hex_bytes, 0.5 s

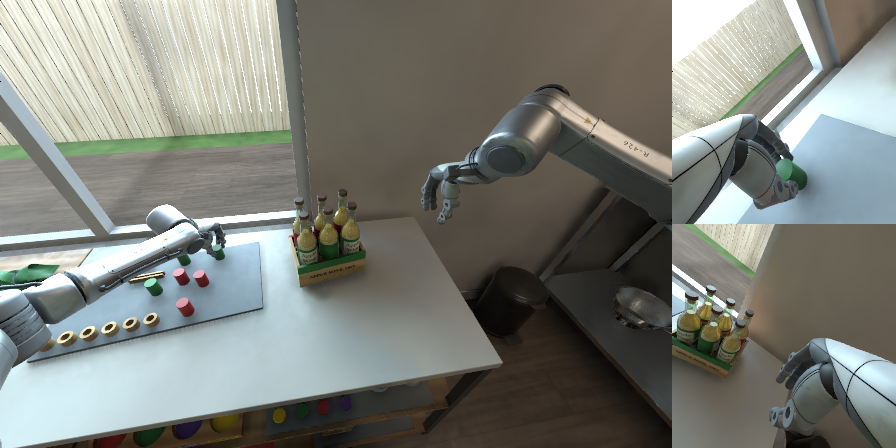R 226 355 461, 0 100 0, -17 0 99, 35, tips 14 25 134, 26 76 136, 7 77 135, -11 44 71. L -408 635 614, 0 100 0, -10 0 -99, 26, tips 15 -28 134, 26 -70 136, 7 -71 135, -10 -44 64. Base. Camera 1487, 0 65 76, 100 0 0

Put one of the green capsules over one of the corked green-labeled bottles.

800800800800800800A9A8008008008008008008008008008008008008067FC37C803801861E458008008008008008008008008008007F47E8800800800
